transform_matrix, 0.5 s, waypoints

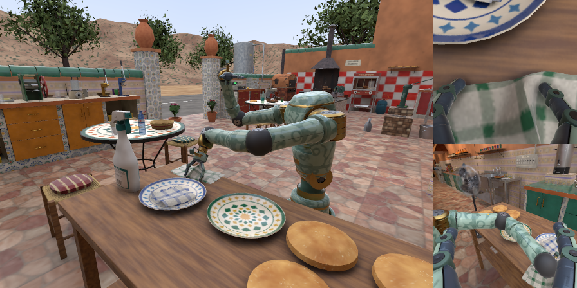R 367 -93 1172, -8 99 -7, 100 8 2, 83, tips 0 -50 96, 0 49 97. L 535 101 811, 38 41 -83, 72 -70 -2, 67, tips 0 37 97, 0 -41 97. Camera 509 889 1167, -8 -96 -28, -100 8 0
right matrix: -0.022 0.997 -0.079 0.367 0.069 0.080 0.994 -0.093 0.997 0.016 -0.071 1.172; gripper: 0.083; thumb: 0.000 -0.050 0.096; index: 0.000 0.049 0.097
left matrix: 0.586 0.715 0.381 0.535 0.586 -0.699 0.410 0.101 0.559 -0.016 -0.829 0.811; gripper: 0.067; thumb: 0.000 0.037 0.097; index: 0.000 -0.041 0.097

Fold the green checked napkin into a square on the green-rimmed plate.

right matrix: -0.021 0.997 -0.079 0.367 0.071 0.080 0.994 -0.093 0.997 0.016 -0.072 1.172
left matrix: 0.583 0.722 0.373 0.537 0.588 -0.692 0.420 0.102 0.561 -0.025 -0.827 0.809; gripper: 0.072; thumb: 0.000 0.042 0.097; index: 0.000 -0.040 0.097
